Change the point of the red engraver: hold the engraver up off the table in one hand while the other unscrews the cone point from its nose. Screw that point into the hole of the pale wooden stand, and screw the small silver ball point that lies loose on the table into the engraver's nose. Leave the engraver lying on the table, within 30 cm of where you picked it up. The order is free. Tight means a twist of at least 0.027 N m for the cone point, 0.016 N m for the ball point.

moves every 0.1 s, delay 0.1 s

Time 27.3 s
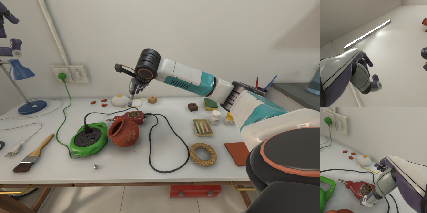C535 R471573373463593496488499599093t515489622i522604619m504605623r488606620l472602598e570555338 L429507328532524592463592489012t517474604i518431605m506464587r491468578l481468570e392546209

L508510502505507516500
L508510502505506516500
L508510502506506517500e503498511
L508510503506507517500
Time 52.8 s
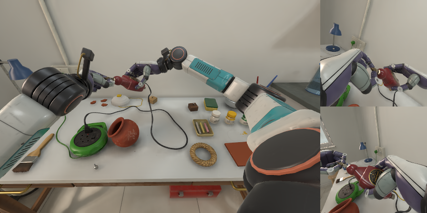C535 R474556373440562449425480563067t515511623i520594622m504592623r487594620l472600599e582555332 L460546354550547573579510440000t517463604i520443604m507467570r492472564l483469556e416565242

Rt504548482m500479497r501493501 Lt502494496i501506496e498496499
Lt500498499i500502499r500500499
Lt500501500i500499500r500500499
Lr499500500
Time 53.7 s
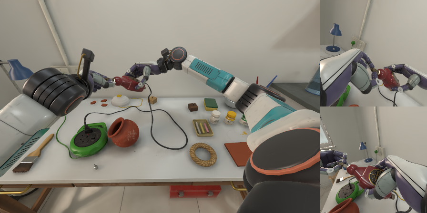C535 R474556373440562449425480563067t515511623i520594622m503592623r487594621l472600599e582555332 L459547354549547573579510440000t517467604i520439604m507467570r493472565l483469557e415564242

Lt500505501i498494501m500498511r499498507l499500509
Lt500501500i499498500m500497510r499499506l500500505
Lm499497507l500499508
L500499499501501502500t500499499m499498505r500499503l500499506
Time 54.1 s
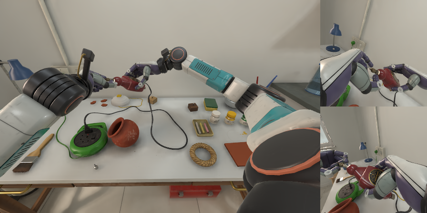C535 R474556373441562449425480563067t515511623i520594622m503592623r487594621l472600599e582555332 L459547354549547573579510440010t517473605i518432605m507465582r492471573l482469564e415564242

L500499499505505508500r500499503l500499506
L500499500511511516500m500500502r500499503l500499502
L499499500518517525500r500499502l500499502
L499498500523521532500l500499502e480493480
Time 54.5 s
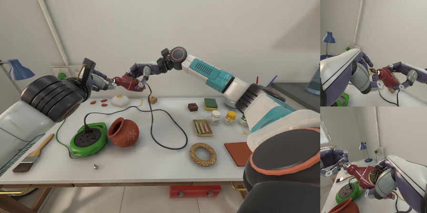C535 R474556373441562449425480563067t515511623i520594622m503592623r487594621l472600599e581555332 L459546355549548573568531434010t517473604i518432605m506464586r492469577l482468569e413564240

L499498500525523536500
L500498500525524537500
L500498500525525536500
L500498499526525536500
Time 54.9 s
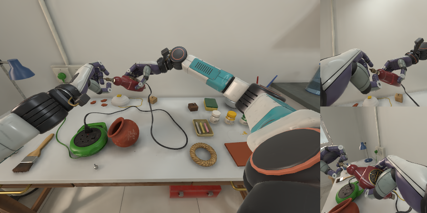C535 R474556373441562449425480563067t515511623i520594622m503592623r487594621l472600599e582555332 L459546355549548573513579440010t517473604i518432605m506464587r492469578l482468570e406559233

L500498499526524536500
L501499500524523535500
L501499500519519529500
L500498499514514521500
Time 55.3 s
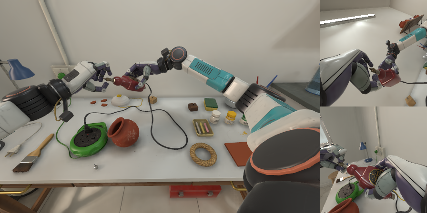C535 R474556373440562449425480563067t515511623i520594622m503592623r487594621l472600599e582555332 L459545355549547574452585477010t517473604i518432605m506464587r492469578l482468570e405549237

L500498498507508511500
L501499499
hold
hold
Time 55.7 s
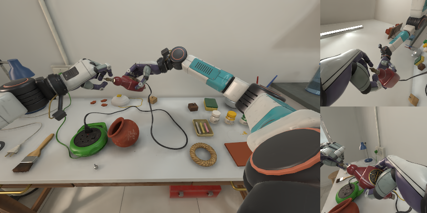C535 R474556373441562449425480563067t515511623i520594622m503592623r487594621l472600599e582555332 L459545355549547573439578490010t517473604i518432605m506464587r492469578l482468570e407545241

L499498499
hold
L499498499
hold
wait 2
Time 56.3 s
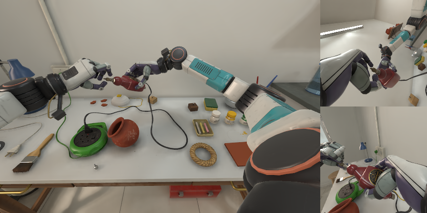C535 R474556373441562449425480563067t515511623i520594622m503592623r487594621l472600599e582555332 L459545355549547573439579490010t517473604i518432605m506464587r492469578l482468570e407544241

Lt500496500i500504500
Lt500495500i500505499
Li500505499
Li500505499
Li501505499
Lt501498500i501505499
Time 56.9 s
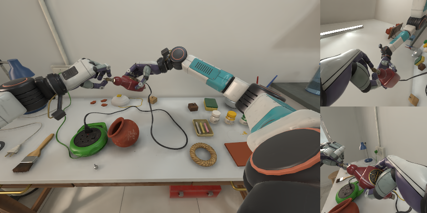C535 R474556373441562449425480563067t515511623i520594622m503592623r487594621l472600599e582555332 L459545355549547573439579490002t517468604i518437605m506464587r492469578l482468570e407544241

Lt501497500i501505499
Rt502548481m502479497r500494501 Lt500496500i500505499
Li499500500
Lt500498498i501503498m500500499r500500499l501500499
